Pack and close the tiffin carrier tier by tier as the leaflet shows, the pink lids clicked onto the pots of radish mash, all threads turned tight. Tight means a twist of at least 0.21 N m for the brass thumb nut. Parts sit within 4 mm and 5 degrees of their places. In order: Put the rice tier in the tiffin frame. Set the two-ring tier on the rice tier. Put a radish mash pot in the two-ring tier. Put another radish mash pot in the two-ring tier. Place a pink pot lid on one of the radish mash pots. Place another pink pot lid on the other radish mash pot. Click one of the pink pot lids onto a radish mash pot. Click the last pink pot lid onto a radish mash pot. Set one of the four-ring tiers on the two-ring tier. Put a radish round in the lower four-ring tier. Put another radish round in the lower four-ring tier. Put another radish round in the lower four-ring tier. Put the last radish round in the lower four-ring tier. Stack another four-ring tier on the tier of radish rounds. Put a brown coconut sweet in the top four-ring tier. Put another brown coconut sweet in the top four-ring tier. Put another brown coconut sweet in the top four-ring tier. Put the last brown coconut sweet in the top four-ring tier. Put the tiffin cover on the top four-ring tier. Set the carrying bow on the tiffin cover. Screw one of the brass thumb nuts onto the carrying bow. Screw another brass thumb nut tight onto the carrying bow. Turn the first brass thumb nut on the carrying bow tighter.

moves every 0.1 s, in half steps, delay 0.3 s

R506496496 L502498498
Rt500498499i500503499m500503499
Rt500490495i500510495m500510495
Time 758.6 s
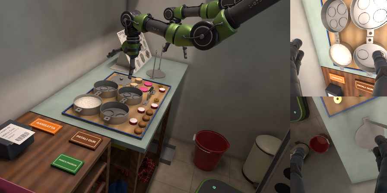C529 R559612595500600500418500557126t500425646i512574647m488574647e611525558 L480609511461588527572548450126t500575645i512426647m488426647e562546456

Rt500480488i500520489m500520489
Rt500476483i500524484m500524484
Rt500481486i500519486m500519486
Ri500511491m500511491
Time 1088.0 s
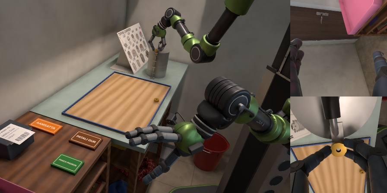C529 R531614610501600499590498457019t500479643i512515645m488516646e583588531 L508593342413534464531594513126t500575645i512426647m488426647e623596390

R502496500500424500500
R502498500500396500500
R502498498500384502500m500499499
R502498498500382502500
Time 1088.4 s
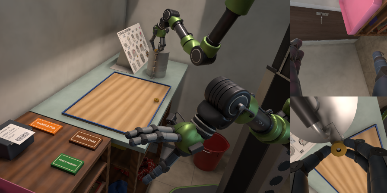C529 R531614610501600500576499435024t500477644i512518646m488518646e583589528 L508593342413534464531594513126t500575645i512426647m488426647e623596390

R502496498500386502500t500501499
R502496498498418502500
hold
Rt500502500
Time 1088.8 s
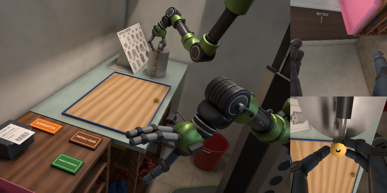C529 R531614610501600501600499492025t500476644i512518646m488518646e583586535 L508593342413534464531594513126t500575645i512426647m488426647e623596390

hold
hold
Ri500499499
R502498500500502500500t500503500i500496499m500497499
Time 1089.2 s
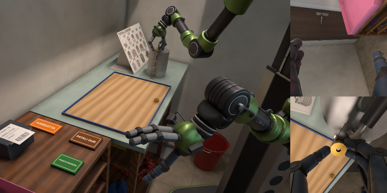C529 R531614610500600500596500527025t500477643i512518646m488519646e582584539 L508593342413534464531594513126t500575645i512426647m488426647e623596390

R502498500500506500500t500515496i500487496m500487496
R502500500500528500500t500526488i500478491m500478491
R502500500500564500500t500528486i500477490m500477490
R502498500502594500500m500477490
R502498500502612500500t500526488i500479491m500478491
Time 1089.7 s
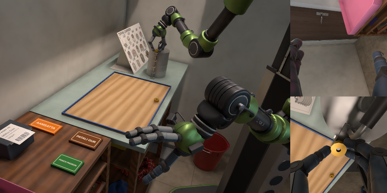C529 R530614610500600500596500527023t500478644i512517645m488518645e582583540 L508593342413534464531594513126t500575645i512426647m488426647e623596390

R502498500502616502500t500525489
R502498500502618502500i500480492m500479491
R502498500502596502500t500513495i500489496m500489496
R502498500502556502500t500500499i500499500m500499500
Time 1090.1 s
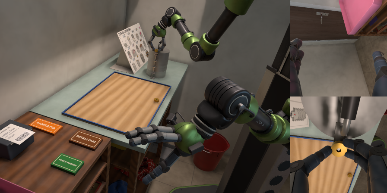C529 R530614610501600500599499490019t500480643i512516645m488517645e583586534 L508593342413534464531594513126t500575645i512426647m488426647e623596390

R502498500502500502500t500499500i500501500m500501500
R502498500500446500500t500499500
R502498500500406500500
R502498500500388500500
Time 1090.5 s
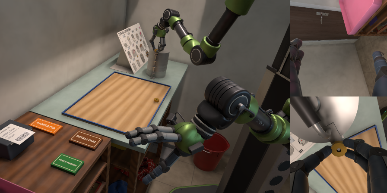C529 R530614610501600500573499432021t500479643i512517646m488518646e583589528 L508593342413534464531594513126t500575645i512426647m488426647e623596390

R502498500500382502500
R502498498500380502500
R502496498498402502500t500502501i500497500m500497500
R500496498498444502500t500515496i500488496m500487496
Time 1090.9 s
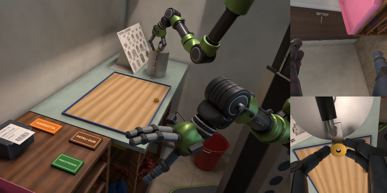C529 R531614610501600500594499467024t500477643i512518646m488519646e583587532 L508593342413534464531594513126t500575645i512426647m488426647e623596390

R502496498498500502500t500527488i500479491m500479491
R502498498500554502500t500528486i500477489m500478490
R502496500500592500500t500526488i500478491m500478491
R502496500500612500500t500524489i500479491m500479491
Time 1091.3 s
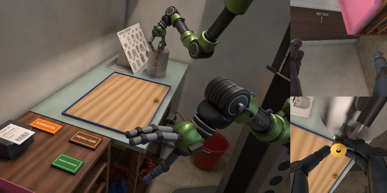C529 R530614610501600501597499523021t500478644i512516646m488517646e582584539 L508593342413534464531594513126t500575645i512426647m488426647e623596390

R502496500502618502500t500523490i500480492m500480492
R502496500502618502500t500522490i500481492
R502496500502596502500t500512496i500490497m500490497
R502496500502554502500t500501500i500499500m500499500
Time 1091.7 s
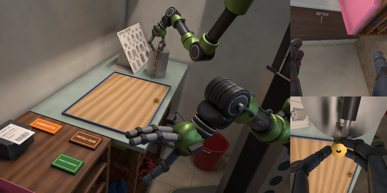C529 R530614610501600499598499482019t500480643i512515645m488517645e583586534 L508593342413534464531594513126t500575645i512426647m488426647e623596390

R502496500502500502500t500498500i500501500m500501500
R502498498502446500500
R502498498500408500500i500500499m500500499
R502498498500388500500
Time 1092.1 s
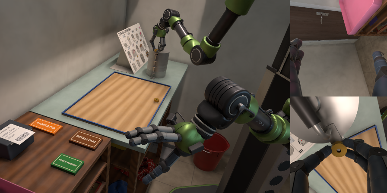C529 R531614610500600499573499432021t500479643i512516646m488518646e583589528 L508593342413534464531594513126t500575645i512426647m488426647e623596390

R502498500500382502500
R502498498500380502500
R502496498500404502500t500502501i500498500m500498500
R500496498t500515495i500488496m500488496
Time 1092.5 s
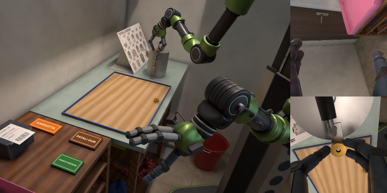C529 R531614610501600500594499467025t500477643i512518646m488519646e583587532 L508593342413534464531594513126t500575645i512426647m488426647e623596390

R502498498498500502500t500527488i500479491m500479491
R502498500498554500500t500526487i500479491m500479491
R504496500500592500500t500521492i500482494m500482494
R504496500500612500500t500518494i500485495m500484495
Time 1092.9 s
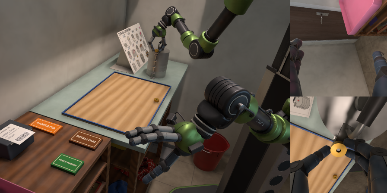C529 R530614610501600501597499523022t500478644i512517645m488518645e582584539 L508593342413534464531594513126t500575645i512426647m488426647e623596390

R502496500502618502500
R502498500502620502500t500518494m500486495
R502496500502596502500t500509497i500493498m500493498
R502496500502554502500t500500499i500499500m500499500
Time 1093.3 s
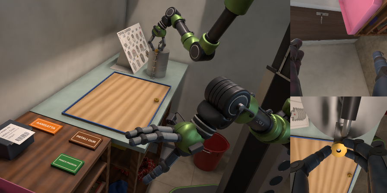C529 R531614610501600499598498482020t500479643i512515645m488517645e583586534 L508593342413534464531594513126t500575645i512426647m488426647e623596390

R502498500502498500500t500498500i500501500m500501500
R502498500502446500500i500501500
R502498500500408500500m500500499
R500498498500390502500
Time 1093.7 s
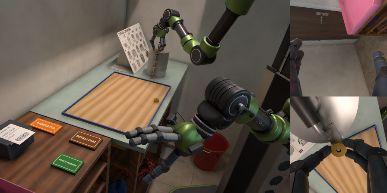C529 R531614610500600499573499432022t500478644i512516646m488518646e583589528 L508593342413534464531594513126t500575645i512426647m488426647e623596390

R500498500500382502500i500500499
R500498498500380502500
R502496498500400502500
R502496498498438502500
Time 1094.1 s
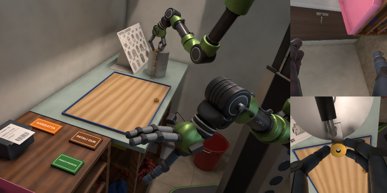C529 R531614610501600500591499459024t500477644i512518646m488519646e583587532 L508593342413534464531594513126t500575645i512426647m488426647e623596390

R502496498498472502500i500499500
Rt500501499
hold
hold
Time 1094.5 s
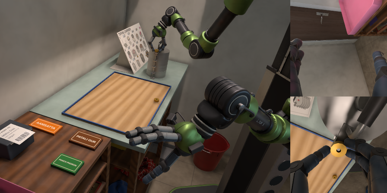C529 R530614610501600501597499524025t500477644i512518645m488519645e582584539 L508593342413534464531594513126t500575645i512426647m488426647e623596390

R502498500500504500500t500499501
R502498500500514500500t500505500i500495499m500496499
R504498498500546498500t500511497i500491497m500491497
R504498498500580498500t500513496i500490497m500490497
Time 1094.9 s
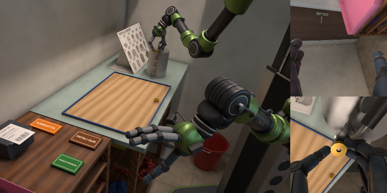C529 R530614610500600500596500528025t500477643i512518646m488519645e582583540 L508593342413534464531594513126t500575645i512426647m488426647e623596390

R504498498500606500500t500515495i500489496m500488496
R502498498502616500500t500517493i500487495m500486495
R502498498502620502500t500520492i500486494m500484494
R502496498502612502500t500516494i500489496m500487496
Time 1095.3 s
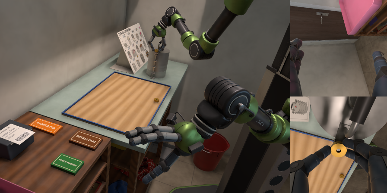C529 R530614610501600500600499499021t500479644i512516645m488518645e582585537 L508593342413534464531594513126t500575645i512426647m488426647e623596390

R502496498502576502500t500505499i500496499m500495499
R500496498502530502500t500499500i500501500m500501500
R500498498502472500500t500498500i500501500m500501500
R502498498500426500500
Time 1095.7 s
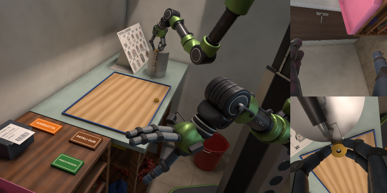C529 R531614610501600499582499443020t500479643i512515645m488518645e583588530 L508593342413534464531594513126t500575645i512426647m488426647e623596390

R502498498500398500500
R502498500500386502500
R502496500500382502500
R502496500500386502500t500497502i500502501m500499501
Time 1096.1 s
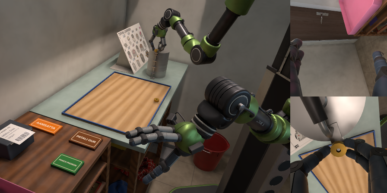C529 R531614610501600499588499452025t500477644i512518646m488520646e583588530 L508593342413534464531594513126t500575645i512426647m488426647e623596390

R502496498500422502500t500509498i500493498m500493498
R500496498500470502500t500522492i500483494m500483494
R502498498500530500500t500531484i500475488m500476489
R502498500500576500500t500527487i500477490m500478491
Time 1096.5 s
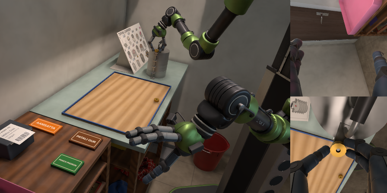C529 R531614610501600501599499516026t500475645i512518646m488519646e582585537 L508593342413534464531594513126t500575645i512426647m488426647e623596390

R504496498500604500500t500525489
R504496498500616502500t500523490i500479492m500479492
R502496498500618502500i500480492m500480492
R502496500502614502500t500517493i500485494m500485494
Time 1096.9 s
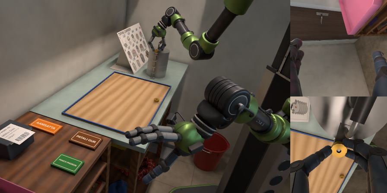C529 R530615610502600500600498498019t500480643i512515645m488517645e582585537 L508593342413534464531594513126t500575645i512426647m488426647e623596390

R502496500502578502500t500506498i500495498m500495498
R502496500504532502500t500499500i500501500m500501500
R500496500502472502500t500498500i500502500m500502500
R502498498502426500500t500499500
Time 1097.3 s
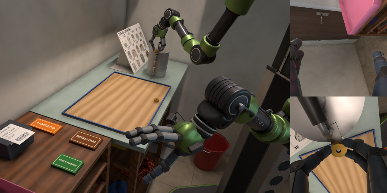C529 R531615610501600499578498438020t500479643i512515646m488517646e583588530 L508593342413534464531594513126t500575645i512426647m488426647e623596390

R502498498500396500500
R502498500500384500500i500499499
R502496500500380502500
R502496498500388502500t500497502i500502501m500502501
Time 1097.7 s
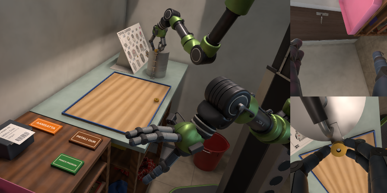C529 R531614610501600500583499445025t500477644i512518646m488520646e584588529 L508593342413534464531594513126t500575645i512426647m488426647e623596390

R502496498498424502500t500509498i500492498m500492498
R502496498498470502500t500522492i500483494m500483494
R502498500498530502500t500531484i500475489m500475489
R502496500500576500500t500527487i500478490m500479491
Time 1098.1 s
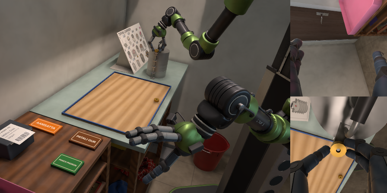C529 R531614610501600501599499516026t500476645i512518646m488520646e582585537 L508593342413534464531594513126t500575645i512426647m488426647e623596390

R502496500500604500500t500525489i500479491
R504496500502614500500t500523490i500480492m500481492
R504496500502618502500t500521491i500481492m500482493
R502496500502612502500t500516494i500486495m500486495
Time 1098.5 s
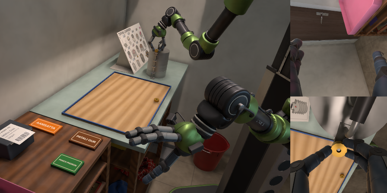C529 R530615610501600499600499498019t500480643i512516645m488517645e582585537 L508593342413534464531594513126t500575645i512426647m488426647e623596390

R502496500502576502500t500506499i500495499m500495499
R502496500502530502500t500499500i500501500m500501500
R502496500502470500500t500498500i500502500m500502500
R502498500502424500500
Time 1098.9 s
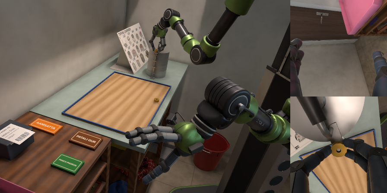C529 R531615610501600499578499437020t500480644i512516646m488517646e583588530 L508593342413534464531594513126t500575645i512426647m488426647e623596390

R502498500500396500500
R502498498500386502500
R502498498500382502500t500501499m500499499
R502496498500386502500t500502499
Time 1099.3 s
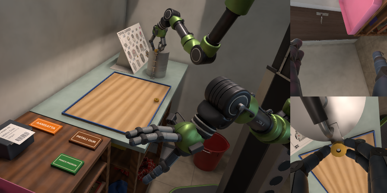C529 R531614610501600500588499452025t500477644i512518646m488520646e583588530 L508593342413534464531594513126t500575645i512426647m488426647e623596390

R500496498498418502500
R502496498498456502500
hold
hold
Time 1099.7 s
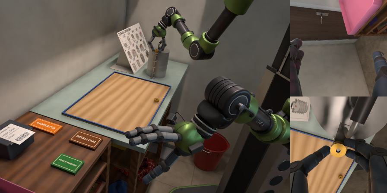C529 R531615610501600501600499509025t500476644i512518646m488519645e582585537 L508593342413534464531594513126t500575645i512426647m488426647e623596390

hold
Rt500502500
R502498498500502500500i500497499m500499500
R502498498500506500500t500514496i500487496m500489497
R502498498500528500500t500525489i500478491m500480492
R502498500500564500500t500528486i500477490m500477491
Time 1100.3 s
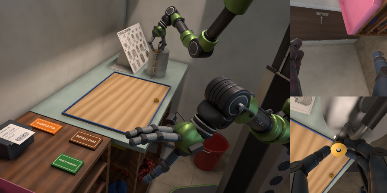C529 R530614610500600500596500528024t500477643i512518646m488519645e582583540 L508593342413534464531594513126t500575645i512426647m488426647e623596390

R504498500500594500500t500528486i500477490
R504496500502612500500t500526488i500478491
R504496500502616500500t500525489i500479491m500480492
R502496500502618502500t500524490i500480492
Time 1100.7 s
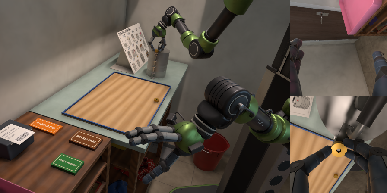C529 R530615610501600500598499519019t500480643i512516645m488517645e582585538 L508593342413534464531594513126t500575645i512426647m488426647e623596390

R502496500502596502500t500513496i500490497m500490497
Rt500500499i500499500m500499500
R502498500502500502500t500499500i500501500m500501500
R502498500502446500500t500499499i500501499
